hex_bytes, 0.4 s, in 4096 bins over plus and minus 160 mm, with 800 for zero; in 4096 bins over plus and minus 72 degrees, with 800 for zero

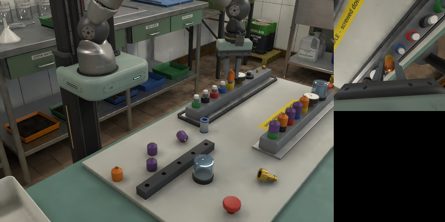R 222 434 1059, 0 100 0, -100 0 -7, 26. Camera 542, 0 48 88, 100 0 0

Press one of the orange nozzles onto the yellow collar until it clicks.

7FF80084B800800800FFF
